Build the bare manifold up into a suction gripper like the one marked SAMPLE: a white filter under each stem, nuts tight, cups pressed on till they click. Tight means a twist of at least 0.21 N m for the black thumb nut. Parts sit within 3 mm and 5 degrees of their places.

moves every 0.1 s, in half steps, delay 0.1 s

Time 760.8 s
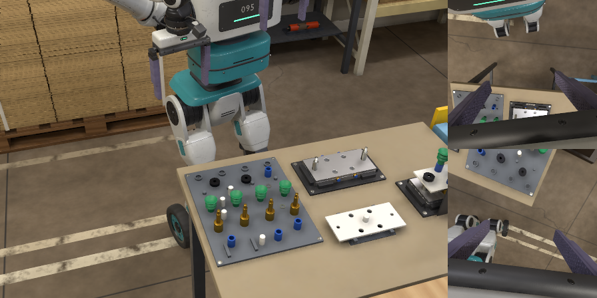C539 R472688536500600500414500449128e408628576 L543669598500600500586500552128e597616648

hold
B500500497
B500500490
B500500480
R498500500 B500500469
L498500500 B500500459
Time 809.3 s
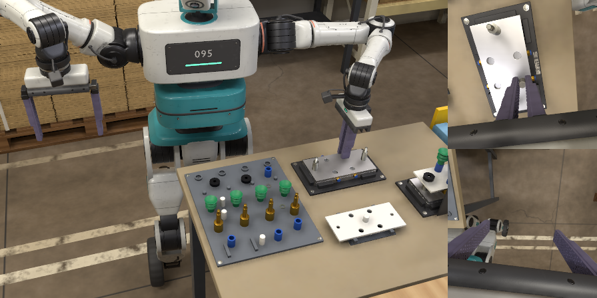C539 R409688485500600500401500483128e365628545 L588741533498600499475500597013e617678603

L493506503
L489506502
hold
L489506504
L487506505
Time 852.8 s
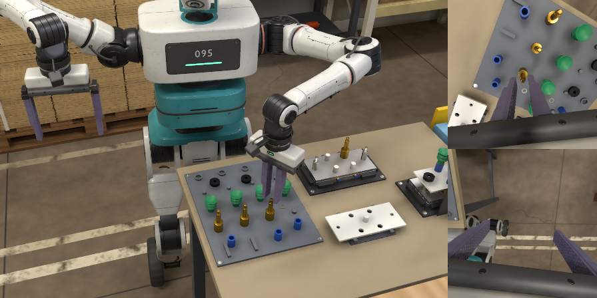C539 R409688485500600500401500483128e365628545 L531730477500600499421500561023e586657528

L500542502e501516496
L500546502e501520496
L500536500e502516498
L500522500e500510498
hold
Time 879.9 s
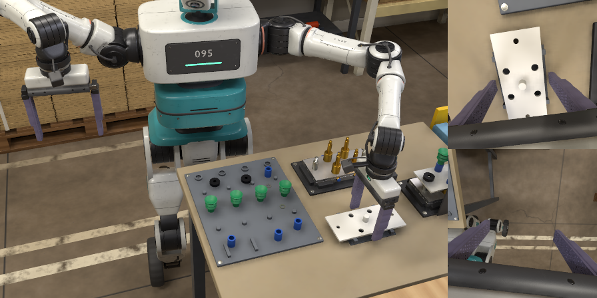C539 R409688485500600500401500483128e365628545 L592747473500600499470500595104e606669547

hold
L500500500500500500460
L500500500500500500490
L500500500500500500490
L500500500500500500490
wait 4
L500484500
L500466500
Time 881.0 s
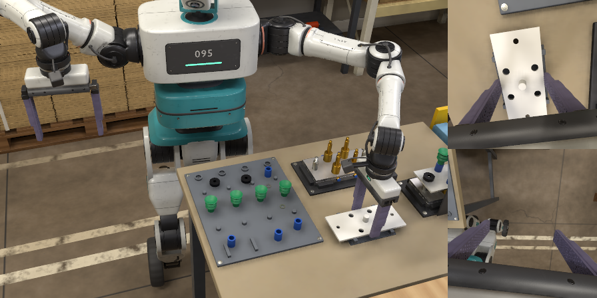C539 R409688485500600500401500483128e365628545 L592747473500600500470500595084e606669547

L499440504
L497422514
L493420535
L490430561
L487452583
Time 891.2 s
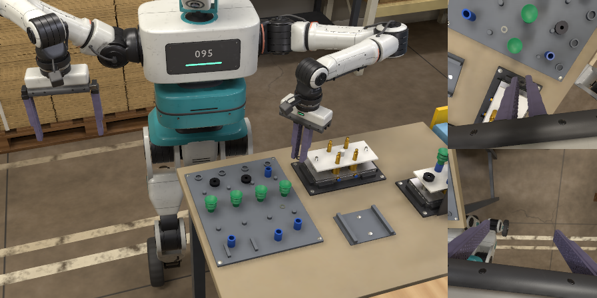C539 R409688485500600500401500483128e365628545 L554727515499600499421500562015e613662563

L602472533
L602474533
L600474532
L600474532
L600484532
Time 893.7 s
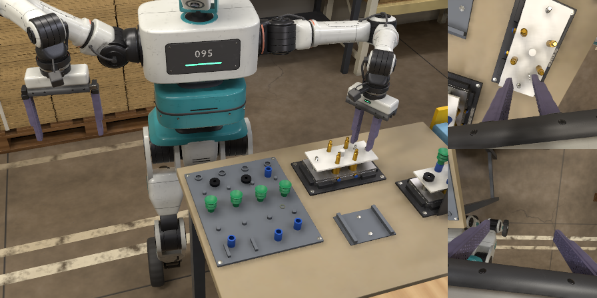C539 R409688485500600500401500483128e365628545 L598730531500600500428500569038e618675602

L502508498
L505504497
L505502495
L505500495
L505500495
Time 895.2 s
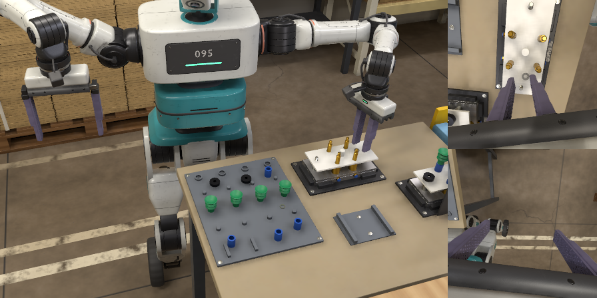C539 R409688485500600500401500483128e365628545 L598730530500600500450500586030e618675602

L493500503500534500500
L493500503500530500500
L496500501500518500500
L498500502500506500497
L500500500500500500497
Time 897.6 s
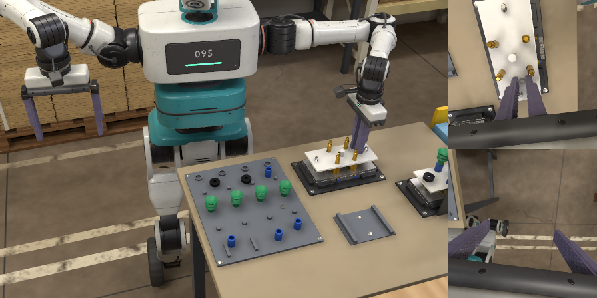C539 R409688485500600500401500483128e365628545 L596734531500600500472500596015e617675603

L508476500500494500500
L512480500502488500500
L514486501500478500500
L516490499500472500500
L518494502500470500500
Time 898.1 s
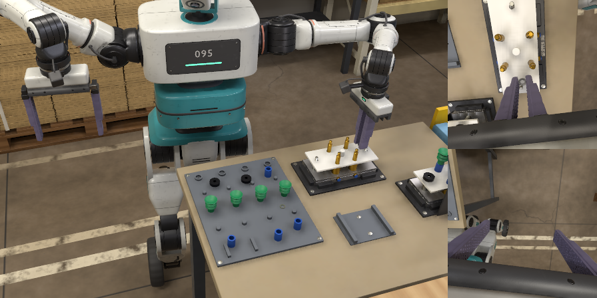C539 R409688485500600500401500483128e365628545 L598729531500600500463500593015e618675603

L516498501500470500500
L514506501500480498500
L510510500500492498500
L506508499500498500500
hold
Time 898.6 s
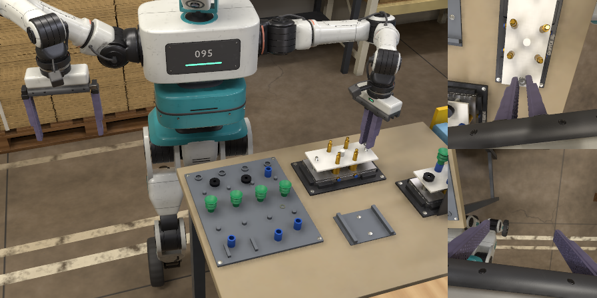C539 R409688485500600500401500483128e365628545 L602730531500600500445500583015e617675604

hold
hold
L500502500
L500506500
L500510500
L500512500
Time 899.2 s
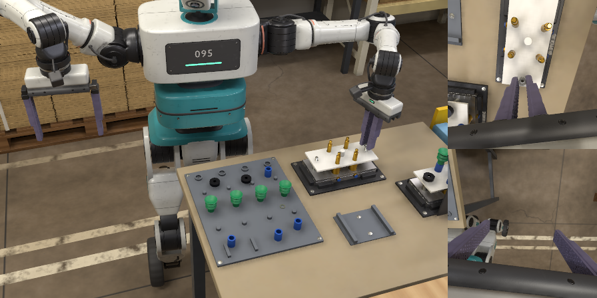C539 R409688485500600500401500483128e365628545 L603731531500600500444500583015e617675604

L500512500
L500510500
L500510500
L500510500
L500508500
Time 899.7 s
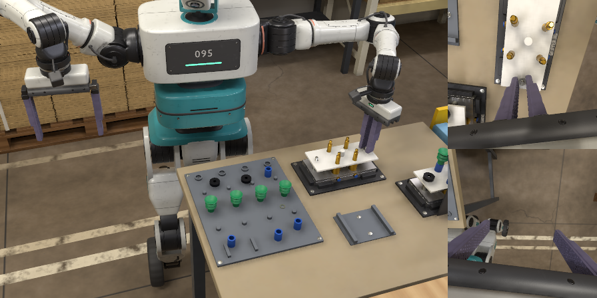C539 R409688485500600500401500483128e365628545 L603734531500600500444500583015e617675604

L500504500
hold
hold
L500502500500500500512
hold
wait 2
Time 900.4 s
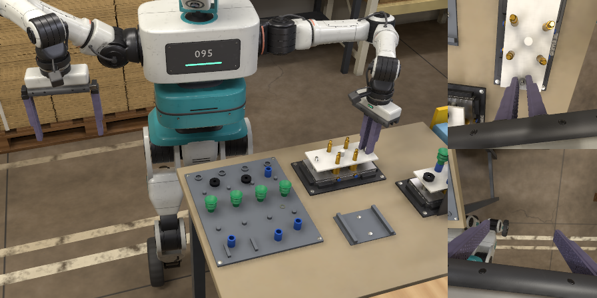C539 R409688485500600500401500483128e365628545 L603734531500600500444500583023e617675605

L500494500
L500478500
L498456498
L495434497
L485430491
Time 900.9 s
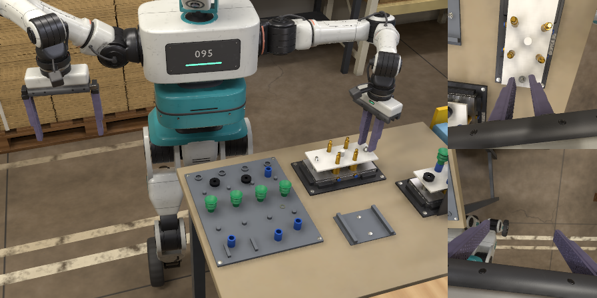C539 R409688485500600500401500483128e365628545 L603730531500600500444500583027e617675604

L473448482500498500500
L468470477500490500500
L470488478502476500500
L464500475502466500500
L452510466500464500500e498484457
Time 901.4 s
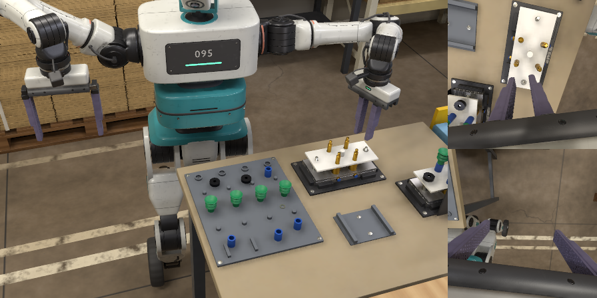C539 R409688485500600500401500483128e365628545 L596718527500600500437500578027e618672595

L439516459500464500500e498478447
L434518454498464502500
L434520454498462502500
L434520454500462500500
L432518454500462500500
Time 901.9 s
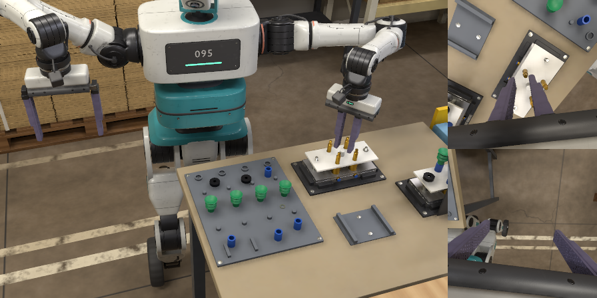C539 R409688485500600500401500483128e365628545 L578722515500600500413500548027e617667575

L432518454500462502500
L434518454498462502500
L434520454498464500500
L434518452498464500500e467488430
L432518452500462502500e464488434
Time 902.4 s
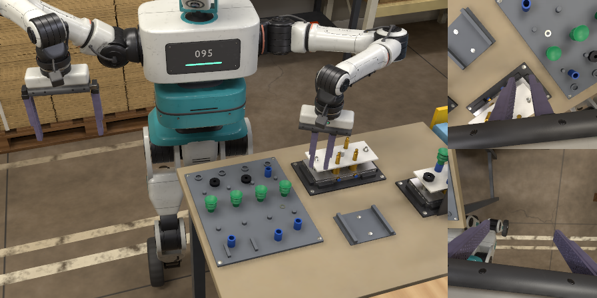C539 R409688485500600500401500483128e365628545 L562727503501600501402501519027e612665558

L439518457500462502500
L448518465498464500500
L458516473498468500500
L470516478498474502500
L473530480498482502500
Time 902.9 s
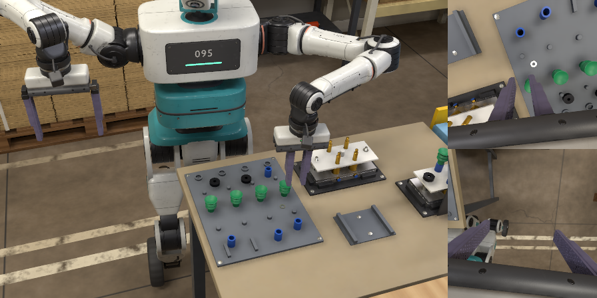C539 R409688485500600500401500483128e365628545 L546732492501600501402501482027e601664541

L471550480
L475554483
L487546491500500500500
L496532497
hold
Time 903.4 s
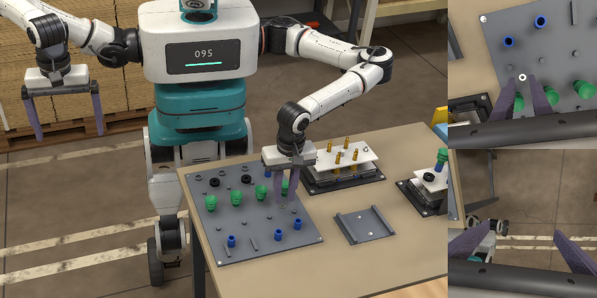C539 R409688485500600500401500483128e365628545 L540744488500600501403500476027e597669536

hold
hold
L500510500
L500522500
L500522502
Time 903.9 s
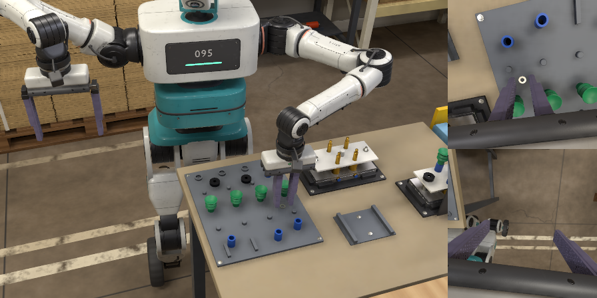C539 R409688485500600500401500483128e365628545 L540746488500600500403500477027e597669536

L500512500
hold
L500502500
L500502500500500500473
hold
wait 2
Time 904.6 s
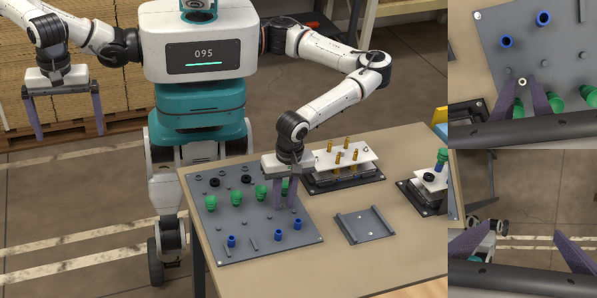C539 R409688485500600500401500483128e365628545 L540749488500600500403500477027e597671536

hold
hold
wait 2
L500486500
L502466500
L505444505e508468512
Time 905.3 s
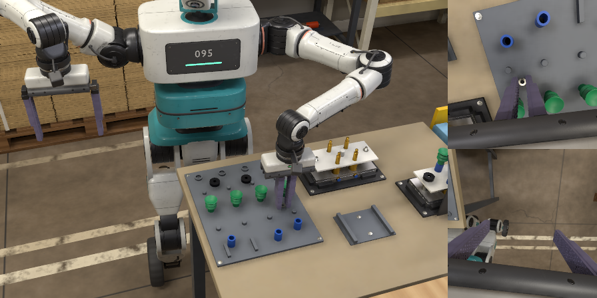C539 R409688485500600500401500483128e365628545 L540747488500600500403500477015e597670536

L511434516500502500500
L526446536500512500500
L541464551502522500500
L554472566502528500500
L562474578502530500500
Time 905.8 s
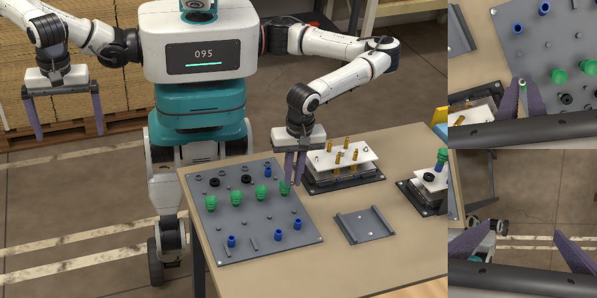C539 R409688485500600500401500483128e365628545 L547733497500600499401500488015e603664544

L563476582502530498500
L560478577502528498500
L551484563502526500500
L537492548502522500500
L526506532502512498500
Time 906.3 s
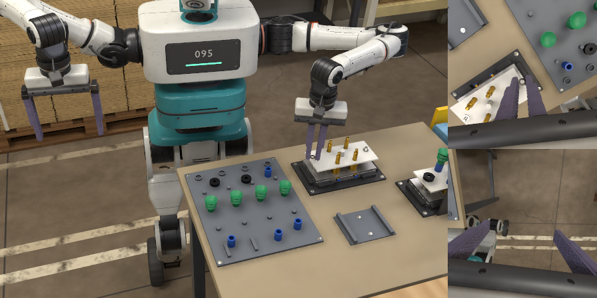C539 R409688485500600500401500483128e365628545 L563727517499600500401499516015e616667571

L516518520
L508516510
L502506502500500500500
hold
hold
hold
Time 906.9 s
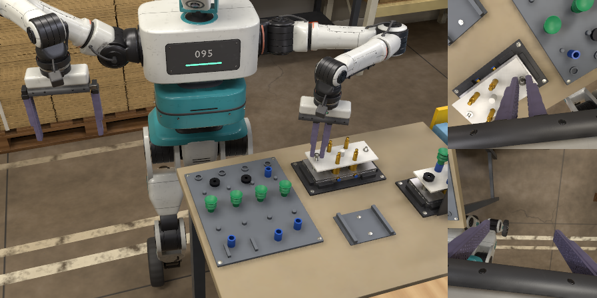C539 R409688485500600500401500483128e365628545 L565730520500600500402500518015e617668574

L500504498
L500508498
L502510498
L502512498
L500512500
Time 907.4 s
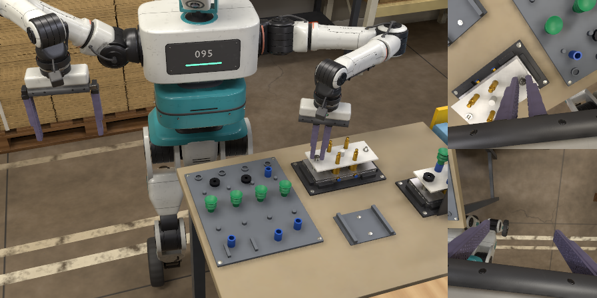C539 R409688485500600500401500483128e365628545 L566732520500600500402500518015e617669574

L500514500
L500512500
L500510500
hold
hold
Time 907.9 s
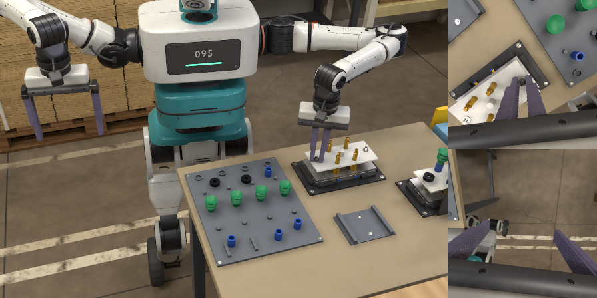C539 R409688485500600500401500483128e365628545 L566734520500600500402500518014e617669574

hold
L500500500
hold
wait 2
L500500498500500500513
hold
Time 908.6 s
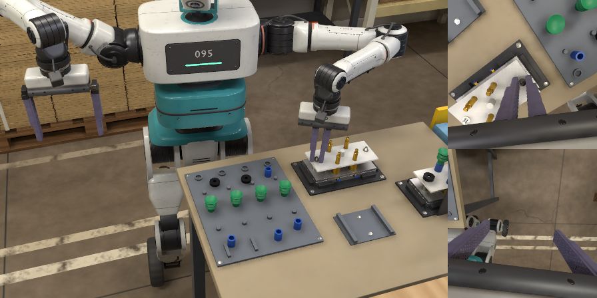C539 R409688485500600500401500483128e365628545 L566734520500600500402500518014e617669574

L500500500
hold
hold
hold
L500496500
L500484500
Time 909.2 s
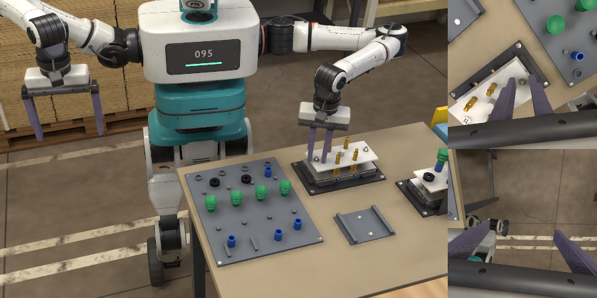C539 R409688485500600500401500483128e365628545 L566734520500600500402500518027e617669574

L494472499
L476470497
L464476495500496500500
L466488495500486500500
L470498496500476500503
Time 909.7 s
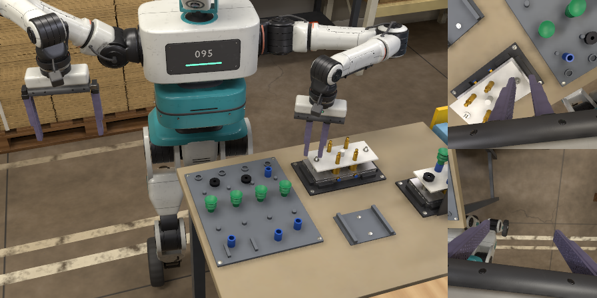C539 R409688485500600500401500483128e365628545 L561728519500600500401500516027e616667570

L466506495500468500500
L458512494500466500506
L447516491500464500500
L439518490500464502500e473488444
L436518491500464502500
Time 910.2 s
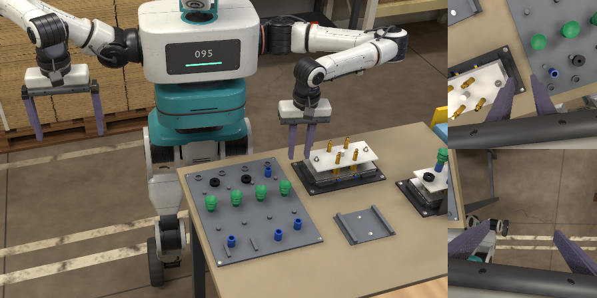C539 R409688485500600500401500483128e365628545 L550730517501600500401500488033e612666559

L438516492500464500504
L438518492500464500500
L439518490500464502500
L439518490500464502500
L442518493500464500504
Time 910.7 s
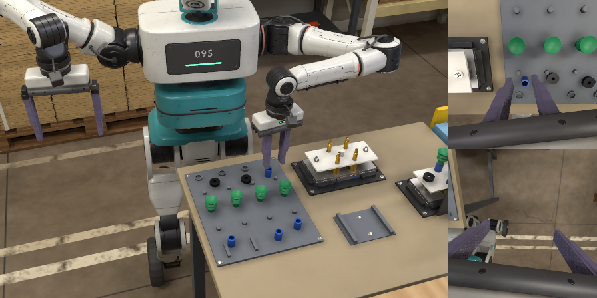C539 R409688485500600500401500483128e365628545 L533735515500600500411500455037e603664543

L454514493500464500500
L464510495498468502500
L468512496498476502500
L468514496500484500500
L471518494e472500476
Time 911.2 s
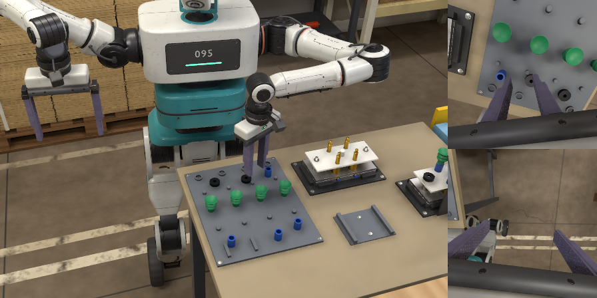C539 R409688485500600500401500483128e365628545 L521739513500600500428500430041e593664533

L478518496
L488508498
hold
hold
L502510500
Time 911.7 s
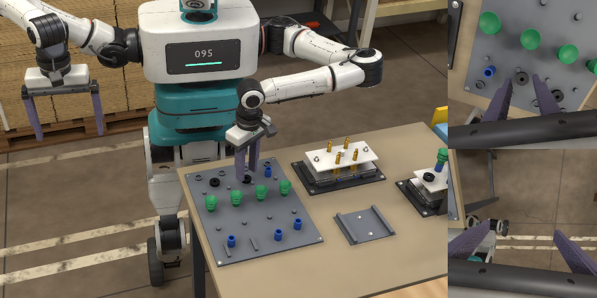C539 R409688485500600500401500483128e365628545 L516742512500600500431500428041e589665529

L502520500
L502524500
L500522500
L500516500
L500510500
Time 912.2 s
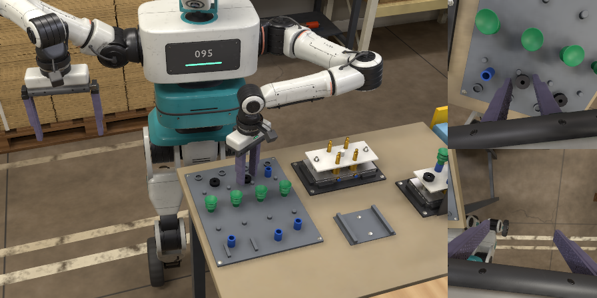C539 R409688485500600500401500483128e365628545 L517746512500600500430500428041e589667529

L500506500
hold
hold
L500500500500500502460
hold
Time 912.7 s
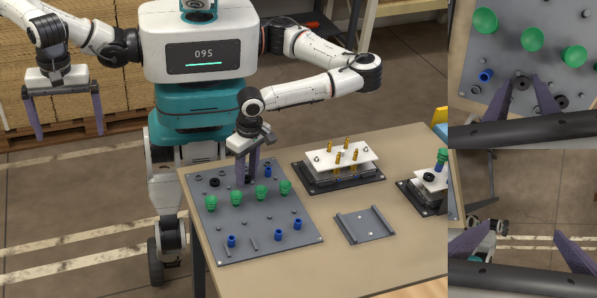C539 R409688485500600500401500483128e365628545 L517748512500600500430500428041e589668529

L500500500500500500500
hold
hold
hold
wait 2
L502484500
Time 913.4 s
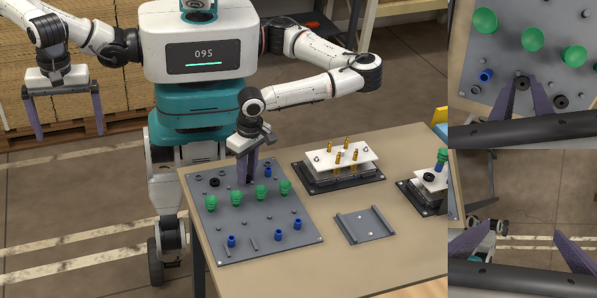C539 R409688485500600500401500483128e365628545 L517748512500600500430500428029e589668529

L506466501
L517450505
L531446508500498500500
L535458507500490500500
L533474507502482500500
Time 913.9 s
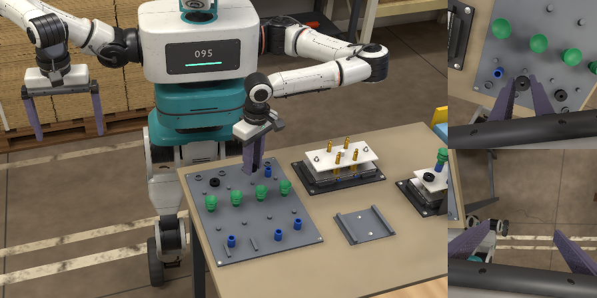C539 R409688485500600500401500483128e365628545 L521737513499600499432499427029e593664533

L537482507502474498500
L547482511500468498500
L563480513500466500500
L576480515500464500500
L580480518500464500500e547496579
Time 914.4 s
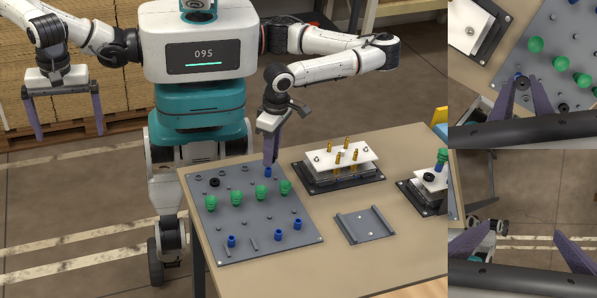C539 R409688485500600500401500483128e365628545 L537731517499600500457499410029e606662548

L580478518500464498500
L580478518502464498500
L580478518502464498500
L582478516500464498500
L580478516500464498500
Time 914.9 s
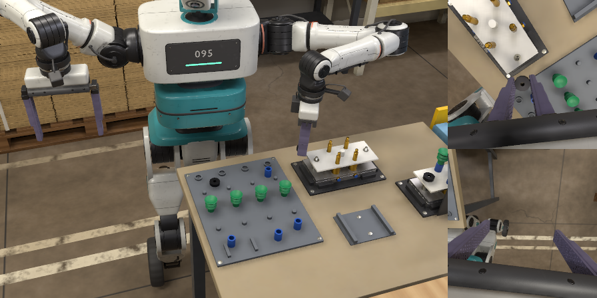C539 R409688485500600500401500483128e365628545 L557726521500600500487500401029e614664567

L580478518500464500500
L580478518500464498500
L582478518500464498500
L582478516502462498500
L580478516502464498500
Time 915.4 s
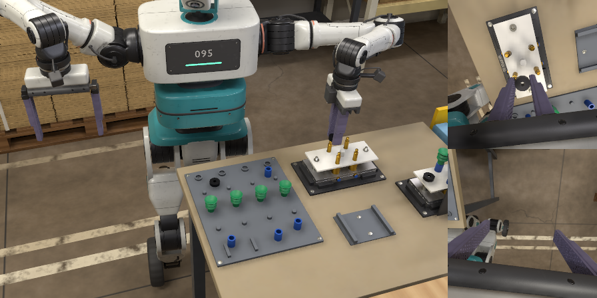C539 R409688485500600500401500483128e365628545 L579720526499600499522500402029e618669587

L575480515500464498500
L562486514500464498500
L549492510500466498500
L539502508500476498500
L535514507500486500500
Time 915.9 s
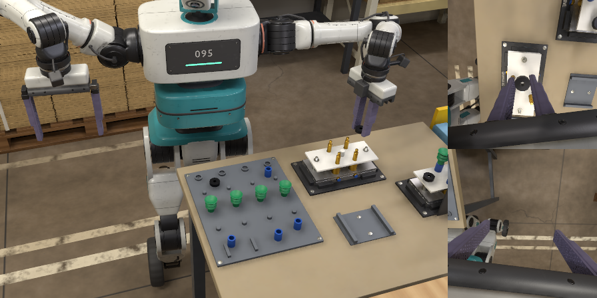C539 R409688485500600500401500483128e365628545 L596716530500600500552500415029e618672597

L531538506500494500500
L527558505
L516556503
L504542501
L498522500
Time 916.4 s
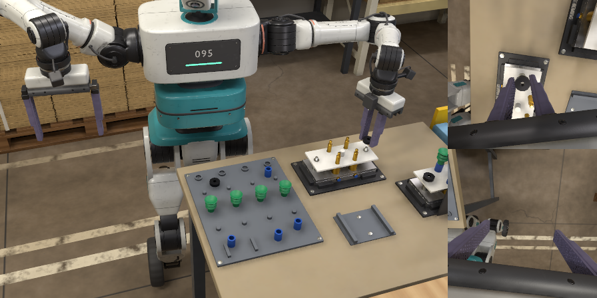C539 R409688485500600500401500483128e365628545 L603728531500600500556500417029e617675603

hold
hold
hold
L502500502
L502504502
L502508502
